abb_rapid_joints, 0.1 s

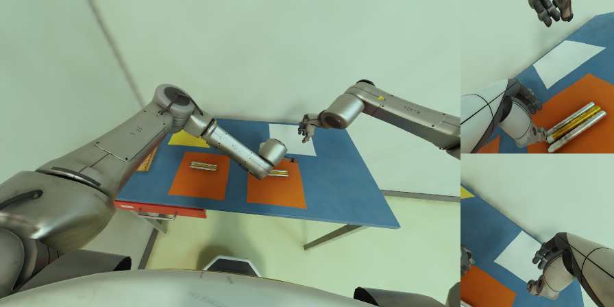R joints 59 66 -56 102 -126 66 -127, 656 -262 322, 2 0 -100, 100 -1 2, 32, tips 15 27 134, 25 77 135, 6 73 135, -11 74 131. L joints 84 15 -107 98 38 -72 121, 596 -119 196, 2 -1 -100, -100 0 -2, 35, tips 15 -26 134, 25 -77 136, 6 -78 136, -11 -77 132. Torso joints 849. Base. Head 6 50. Camera 134 6 795, 63 7 -77, 11 -99 0
T_ROB_R: MoveAbsJ [58.5,66.1,-55.6,102.5,-126.1,65.9,-126.6], vmax, fine, tool0;
T_ROB_R: g_MoveTo 31.8;
T_ROB_R: Set_thumb [14.7,27.3,134.2];
T_ROB_R: Set_index [24.6,77.1,135.4];
T_ROB_R: Set_middle [6.3,73.4,135.4];
T_ROB_R: Set_ring [-11.2,73.8,131.4];
T_ROB_L: MoveAbsJ [84.1,15.4,-107.2,98.2,38.1,-72.4,121.4], vmax, fine, tool0;
T_ROB_L: g_MoveTo 34.9;
T_ROB_L: Set_thumb [14.6,-26.4,133.7];
T_ROB_L: Set_index [24.7,-77.0,135.7];
T_ROB_L: Set_middle [6.2,-78.0,135.6];
T_ROB_L: Set_ring [-10.9,-77.1,131.5];
Set_torso [849.3];
Set_base [0.0,0.0,0.0];
Set_head [6.0,50.1];

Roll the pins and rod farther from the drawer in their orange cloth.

T_ROB_R: MoveAbsJ [55.0,66.5,-56.5,102.9,-129.5,62.6,-124.9], vmax, fine, tool0;
T_ROB_R: g_MoveTo 26.3;
T_ROB_R: Set_thumb [15.7,30.3,134.2];
T_ROB_R: Set_index [24.6,72.1,135.4];
T_ROB_R: Set_middle [6.4,71.0,135.4];
T_ROB_R: Set_ring [-11.2,71.4,131.4];
T_ROB_L: MoveAbsJ [83.7,17.2,-107.4,98.6,37.3,-71.5,120.6], vmax, fine, tool0;
T_ROB_L: g_MoveTo 25.7;
T_ROB_L: Set_thumb [14.6,-27.4,134.7];
T_ROB_L: Set_index [24.7,-74.0,135.7];
T_ROB_L: Set_middle [6.2,-75.0,135.6];
T_ROB_L: Set_ring [-10.9,-75.5,131.5];
Set_base [-0.1,-0.1,0.0];
Set_head [6.1,50.1];
